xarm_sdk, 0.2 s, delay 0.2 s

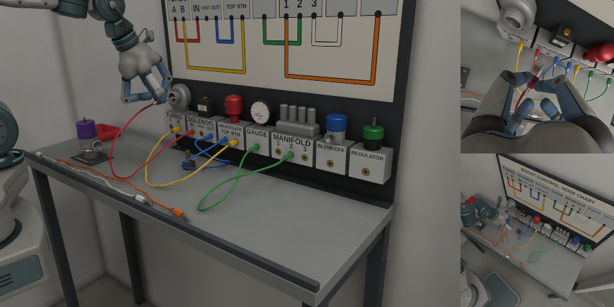R 535 127 206, 42 2 -91, -21 -97 -12, 26, tips 0 -25 162, 3 0 152, 0 20 124, -21 0 124. Base. Camera 60 -771 431, 57 74 -36, 78 -63 -5
arm.set_servo_cartesian([535.2, 127.5, 205.5, -172.4, -24.0, -15.6])
arm.set_gripper_position(140)
arm.move_thumb(0.0, -25.0, 161.5)
arm.move_index(3.3, 0.0, 152.4)
arm.move_middle(0.0, 20.4, 124.0)
arm.move_ring(-20.7, 0.0, 124.4)
base.move(0.0, 0.0, 0.0)

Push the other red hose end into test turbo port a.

arm.set_servo_cartesian([538.5, 195.3, 139.1, -174.4, -23.0, -4.6])
arm.set_gripper_position(63)
arm.move_thumb(0.0, -13.1, 157.1)
arm.move_index(2.3, 0.0, 151.9)
arm.move_middle(0.0, 21.2, 124.7)
arm.move_ring(-20.5, 0.0, 123.9)
